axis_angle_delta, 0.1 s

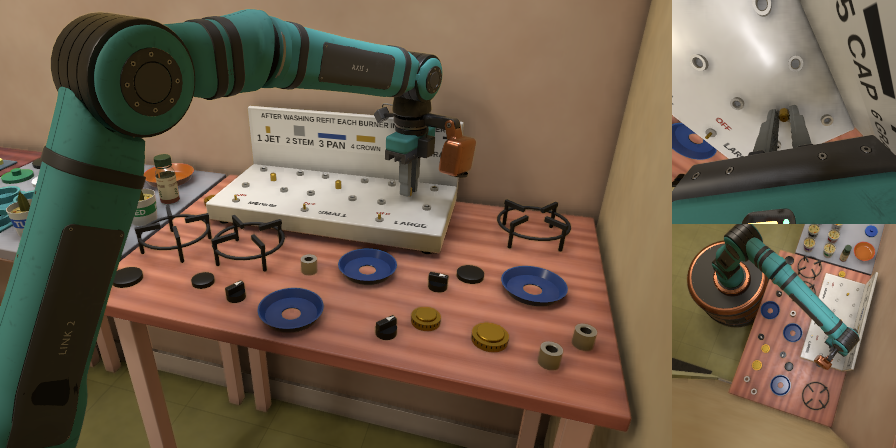R 886 -57 70, 0 0 -100, 100 1 0, 17. Camera 45 -569 522, 67 56 -48, 63 -77 -2

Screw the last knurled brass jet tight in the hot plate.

position: -0.1 0.0 0.1; rotation: 0.00 0.01 1.00 10.0; gripper: 2.7
